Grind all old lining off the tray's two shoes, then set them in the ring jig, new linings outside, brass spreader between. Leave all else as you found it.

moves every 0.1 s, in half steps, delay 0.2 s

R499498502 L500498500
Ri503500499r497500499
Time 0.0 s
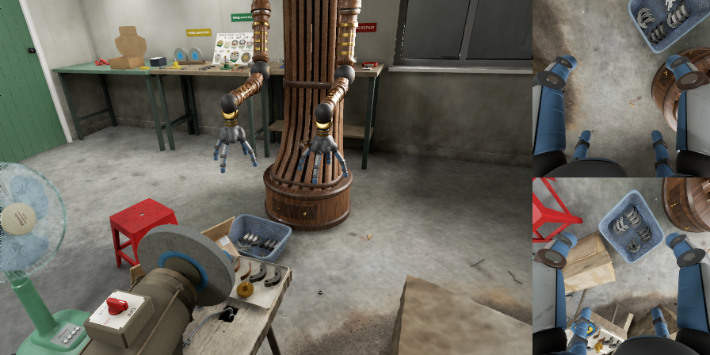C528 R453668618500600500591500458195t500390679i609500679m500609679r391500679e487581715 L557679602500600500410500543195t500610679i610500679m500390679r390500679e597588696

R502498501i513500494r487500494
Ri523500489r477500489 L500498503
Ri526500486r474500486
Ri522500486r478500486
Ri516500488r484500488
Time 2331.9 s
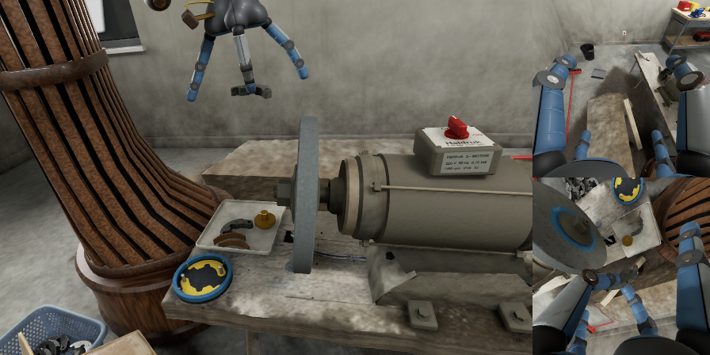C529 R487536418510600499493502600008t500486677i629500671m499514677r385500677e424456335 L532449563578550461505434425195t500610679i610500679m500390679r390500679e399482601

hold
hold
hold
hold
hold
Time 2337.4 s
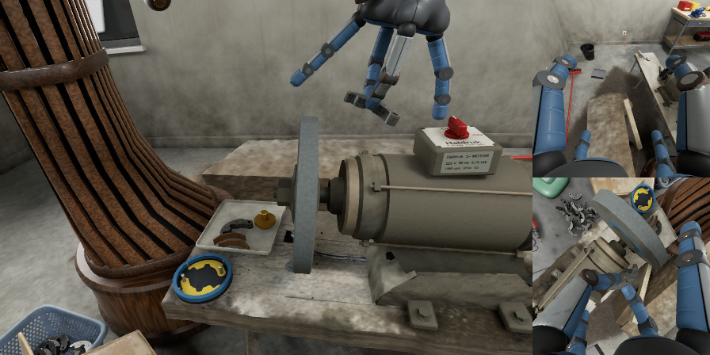C529 R540539377473596505515499599008t500486677i630500671m500514677r385500677e463453343 L532449563578550461505434425195t500610679i610500679m500390679r390500679e398482601

R526508511
R530502507
R534500500
R532500493
R531502485
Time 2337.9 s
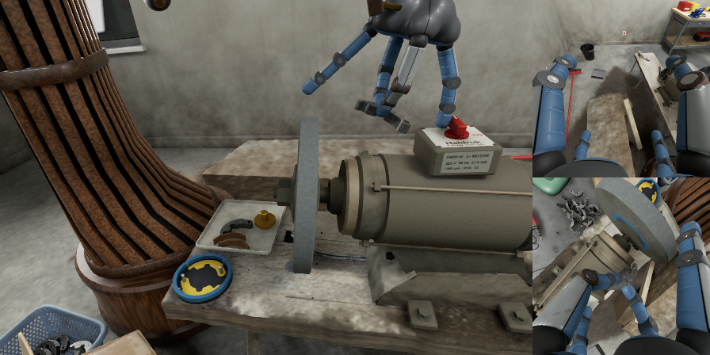C529 R547542378474596504515500599008t500486677i630500671m501514677r398500682e468452346 L531449563578550461505434425195t500610679i610500679m500390679r390500679e399482601

R522498486
R514488486
R507472487
R501462484
R488474466
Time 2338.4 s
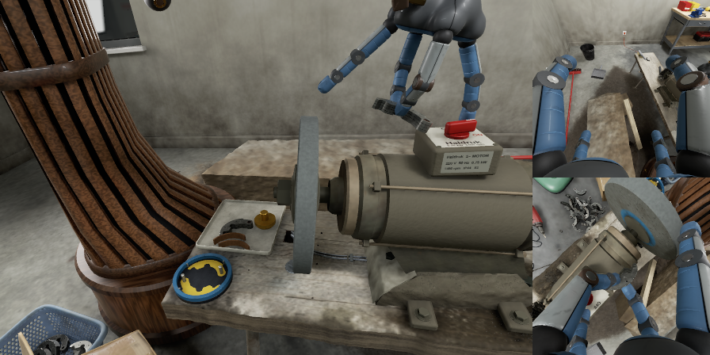C529 R551539375474597504515500599008t500486677i630500671m501514677r386500677e472449346 L532449563578550461505434425195t500610679i610500679m500390679r390500679e398482601

R482494449
R487504462m500479487
hold
hold
hold
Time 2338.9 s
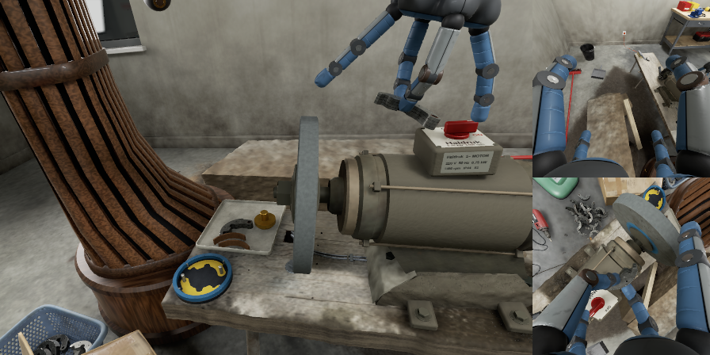C529 R548536366475597504515500599008t500486677i630500671m501514677r385500677e468447341 L532449562578550461505434425195t500610679i610500679m500390679r390500679e398482601

hold
hold
hold
hold
hold
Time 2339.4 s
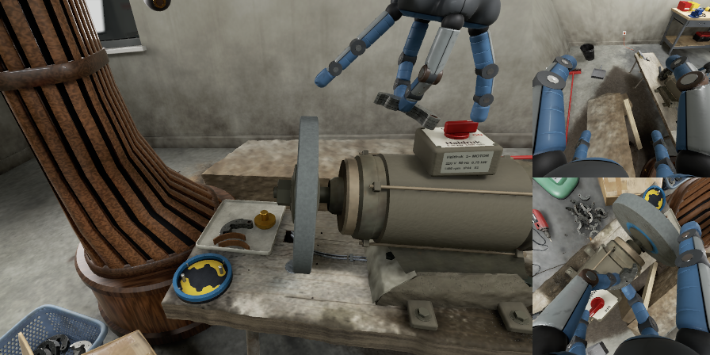C529 R548536366474597504515500599008t500486677i630500671m500514677r385500677e468447341 L532449563578550461505434425195t500610679i610500679m500390679r390500679e398482601

hold
hold
hold
R501516501
R503532503
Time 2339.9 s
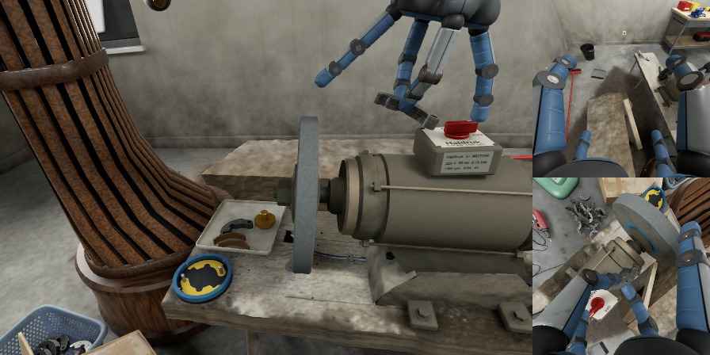C529 R548536366474597504515500599008t500486677i630500671m500514677r385500677e468447341 L532449563578550461505434425195t500610679i610500679m500390679r390500679e398482601

R506532508
R511520514
R514508520
R514502525
R510500530
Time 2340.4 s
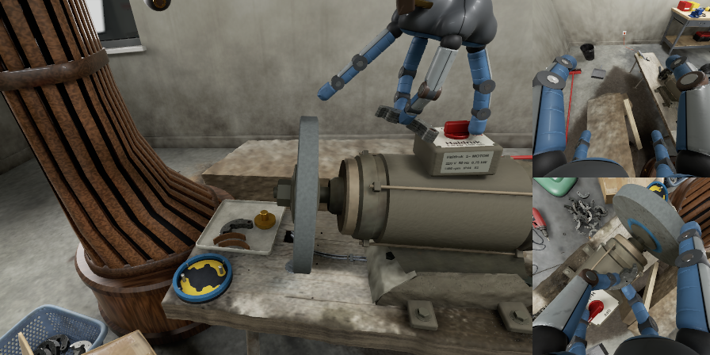C529 R550542368474597504516500599008t500486677i630500671m500514677r386498677e470449344 L532449563578550461505434425195t500610679i610500679m500390679r390500679e398482601

R506502534
R500502537
R493500538
R491498533
R490490521
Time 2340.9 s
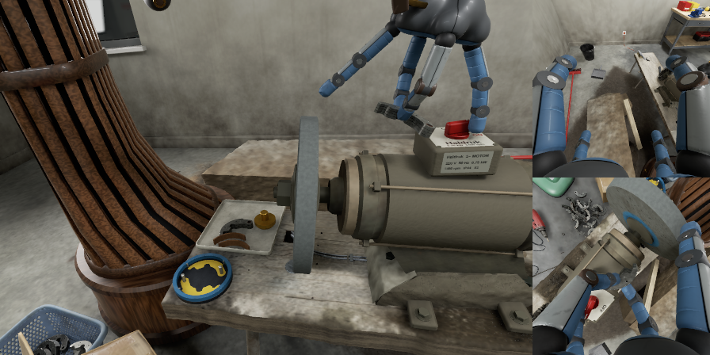C529 R550542375475597504518501598008t500486677i630500671m500514677r384493676e471451346 L532449562577550461505434425195t500610679i610500679m500390679r390500679e399482601

R497470509
R504454499
R506466497501498501500
hold
R500500503
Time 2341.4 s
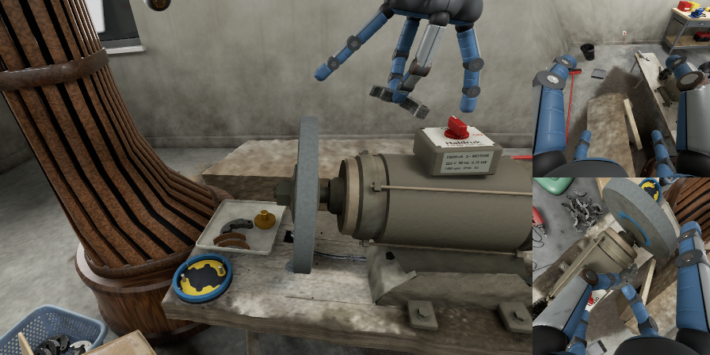C529 R550534377475597504515500599008t500486677i630500671m500514677r384500677e471448344 L532449563578550461505434425195t500610679i610500679m500390679r390500679e398482601

hold
R501500501
hold
R486500514499502499500
R443498545494508494500
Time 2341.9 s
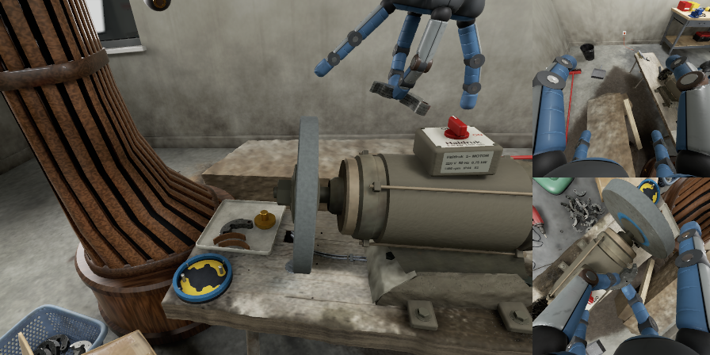C529 R550534377474597504515499599008t500486677i630500671m500514677r385500677e471448344 L532449563578550461505434425195t500610679i610500679m500390679r390500679e398482601

R405496572493512490500e404546484
R391494583493514487500
R391492586493514487500
R391494586494514489500
R394502586493516490500
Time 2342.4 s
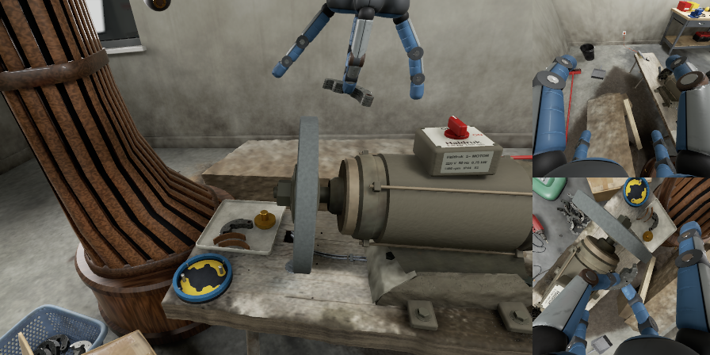C529 R527533394485599501526503597008t500486677i630500671m500514677r385500677e449458342 L531449563578550461504434425195t500610679i610500679m500390679r390500679e398482601

R408522589491524489500
R425544591490534487500
R447566588490544487500
R467568574490542487500
R486542543494524494500
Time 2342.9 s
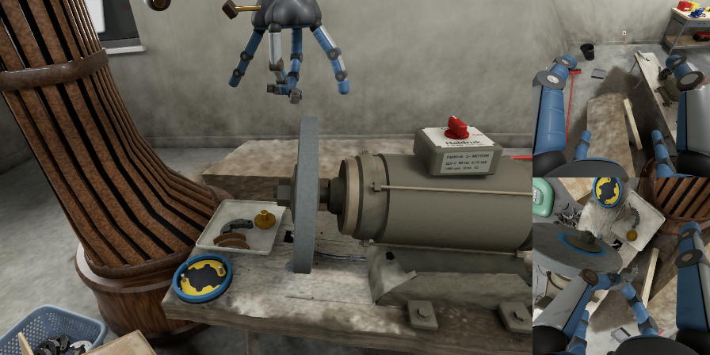C529 R504543419498600494555506583008t500486677i630500671m500514677r385500677e431473352 L532449563577550461505434425195t500610679i610500679m500390679r390500679e399482601

hold
Rt500513492m499479487
hold
hold
hold
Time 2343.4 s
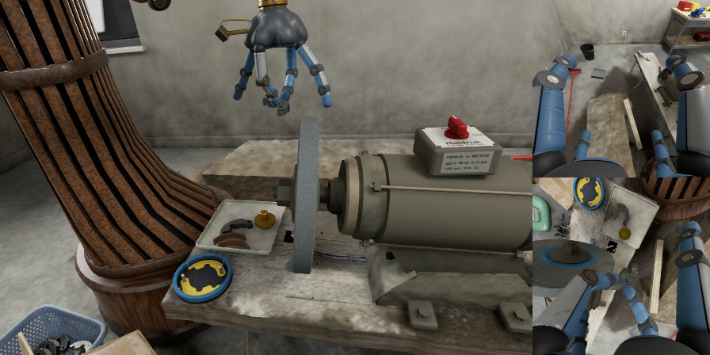C529 R503546422499600492561507579008t500486677i630500671m500514677r385500677e430477357 L532449563578550461505434425195t500610679i610500679m500390679r390500679e399482601

hold
R501502501
hold
R501504501500498500500
R501516487501484504500e502478472
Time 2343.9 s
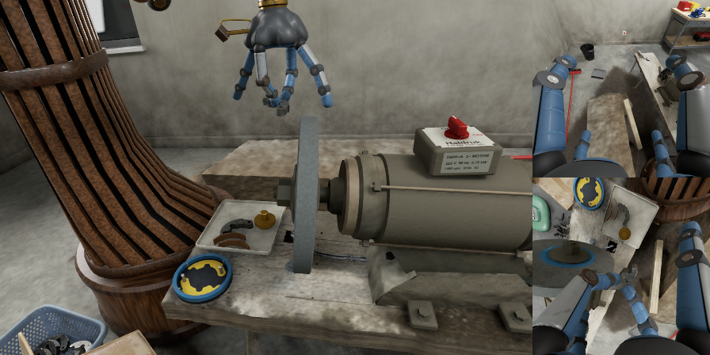C529 R503546422499600492561507579008t500486677i630500671m500514677r385500677e430477357 L532449563578550461505434425195t500610679i610500679m500390679r390500679e399482601

R502532469502470510500e511464457
R502538460503466511500
R502536463504470510500
R502528472502482507500
R504520482500494503500
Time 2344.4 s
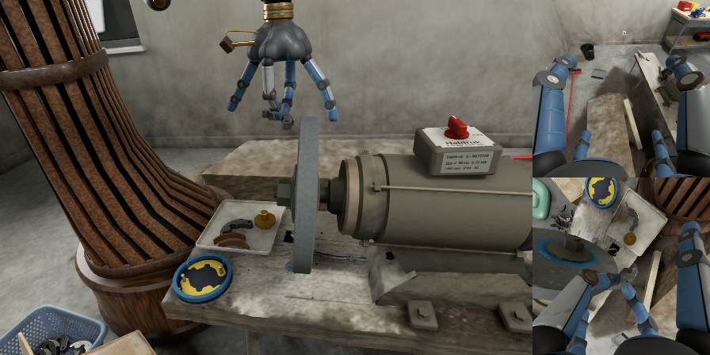C529 R503555413493600494538508592008t500486677i630500671m500514677r385500677e433471350 L532449562578550461505434425195t500610679i610500679m500390679r390500679e399482601

R503512491
hold
R501500501
hold
hold
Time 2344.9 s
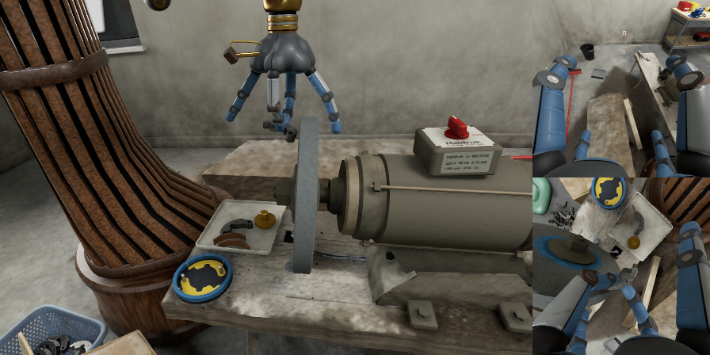C529 R503556411493600494537508592008t500486677i630500671m500514677r385500677e433470348 L532449563578550461505434425195t500610679i610500679m500390679r390500679e399482601

hold
hold
R507500501500500506500
R511500500500500511500
R511500500502500510500
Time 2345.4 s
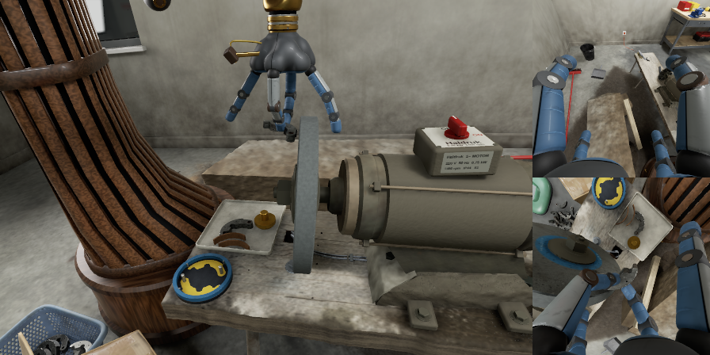C529 R503556411490599494537509592008t500486677i630500671m500514677r385500677e434470349 L532449563578550461505434425195t500610679i610500679m500390679r390500679e399482601

R510500501
R507500501
R507502501
R510502501
R511502500m502479487
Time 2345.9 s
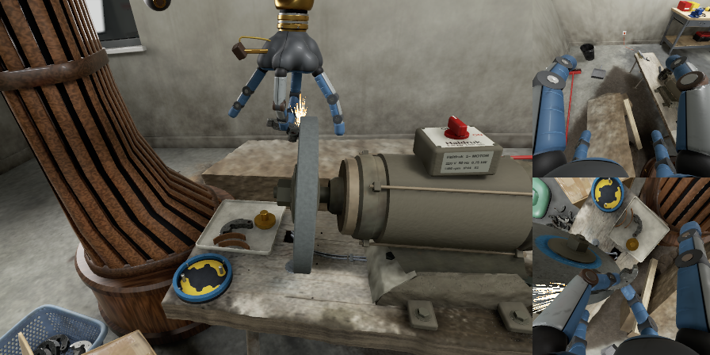C529 R505556411487599495537510592008t500486677i630500671m498514677r385500677e437470350 L532449563578550461505434425195t500610679i610500679m500390679r390500679e399482601

R511502500
R511502503m506480487
hold
Rt500517490m505482488
hold
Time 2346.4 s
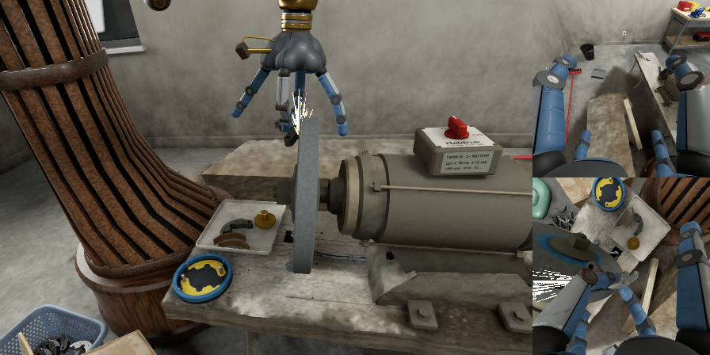C529 R506556411486599495538510592008t500483679i630500671m495511676r385500677e438471351 L532449563578550461505434425195t500610679i610500679m500390679r390500679e399482601

hold
hold
hold
hold
R497502503498498493500
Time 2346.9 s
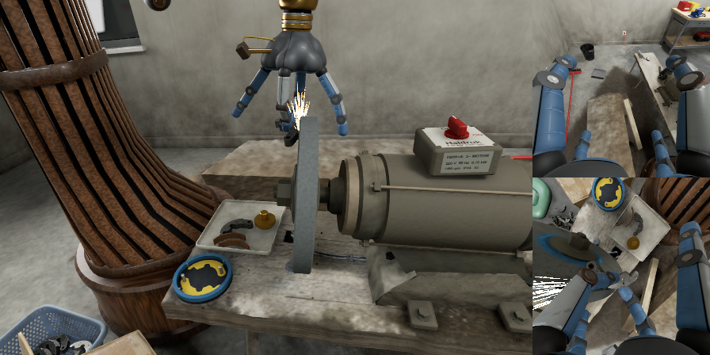C529 R506556411486599495537510592008t500483679i630500671m495511676r385500677e438471351 L532449563578550461505434425195t500610679i610500679m500390679r390500679e399482601

R487504504497498486500
R480502506
R476496507
R483490514
R493484521
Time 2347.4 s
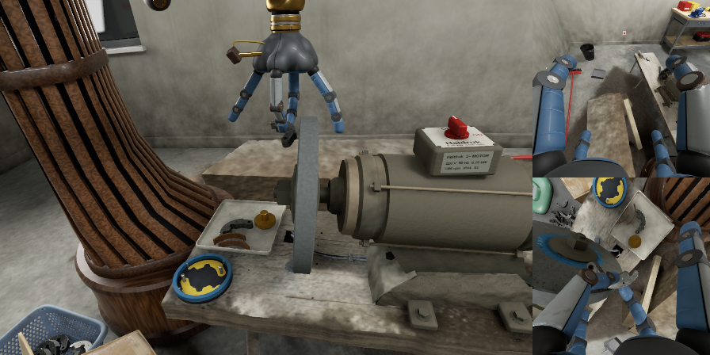C529 R503556411493600494537509592008t500483679i630500671m495511676r385500677e433470349 L532449563578550461505434425195t500610679i610500679m500390679r390500679e399482601

R500490517
R502496507
Rt500518489m504483489
hold
hold
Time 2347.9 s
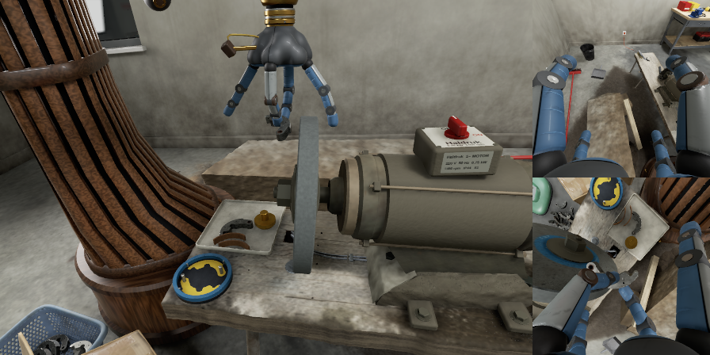C529 R502554414493600494537509592008t500483679i630500671m495512676r385500677e433470349 L532449563578550461505434425195t500610679i610500679m500390679r390500679e399482601

hold
hold
R494474511
R485448521500498500500e494486483
R473438522501492496500e484476470
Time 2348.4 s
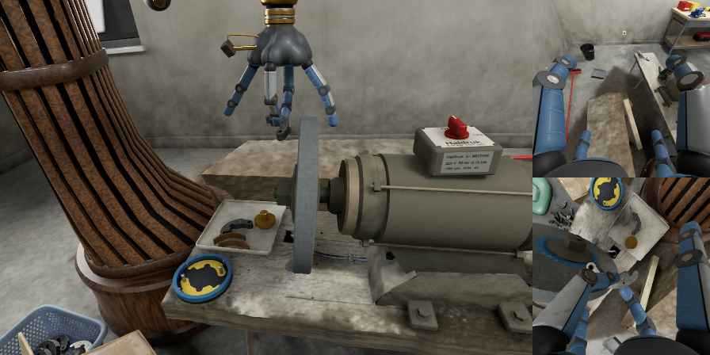C529 R501550415493600494537508592008t500483679i630500671m495512676r385500677e433470349 L532449563578550461505434425195t500610679i610500679m500390679r390500679e399482601

R463444517504484490500e467464459
R445450508505472480500e443442438
R434460502507464476500e427424426
R453476502504474484500
hold
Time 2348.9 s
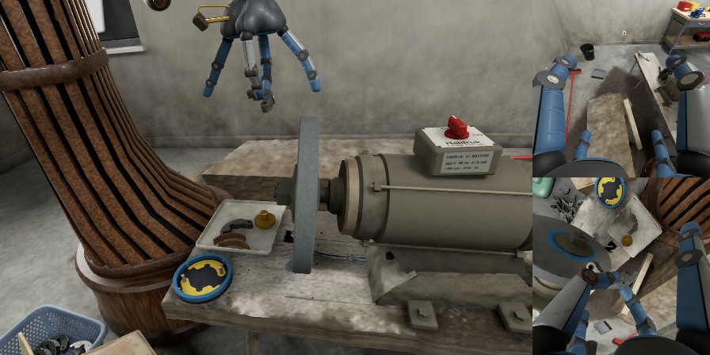C529 R489537418508600497519501598008t500483679i630500671m495512676r385500677e424459338 L532449563578550461504434425195t500610679i610500679m500390679r390500679e399482601

R501502504
hold
hold
Rt500519488m503484490
hold
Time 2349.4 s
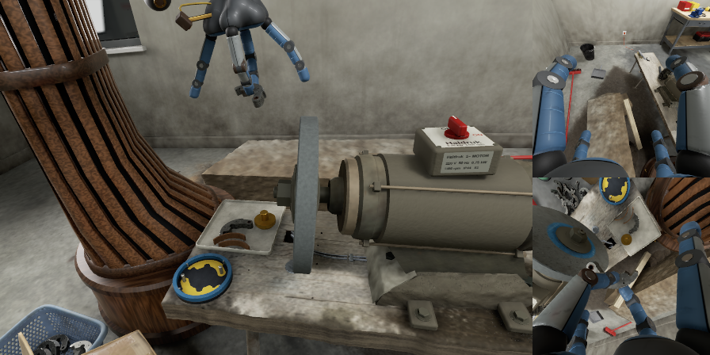C529 R487536418510600498515500599008t500483679i630500671m495512676r385500677e422457336 L532449563578550461505434425195t500610679i610500679m500390679r390500679e399482601

hold
hold
hold
hold
R501500501500500500500
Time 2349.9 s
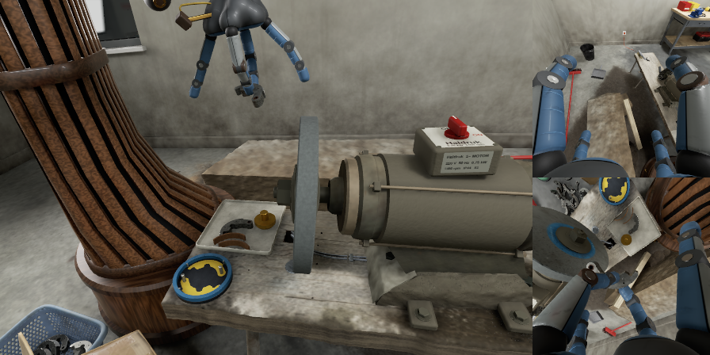C529 R487536418510600498515500599008t500483679i630500671m495512676r385500677e422457336 L532449563578550461505434425195t500610679i610500679m500390679r390500679e399482601

hold
hold
hold
hold
hold
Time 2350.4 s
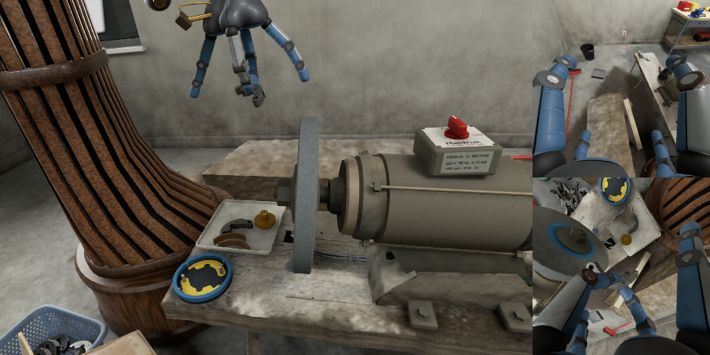C529 R487536418510600499515500599008t500483679i630500671m495512676r385500677e422457336 L532449563578550461505434425195t500610679i610500679m500390679r390500679e399482601

hold
hold
hold
hold
hold
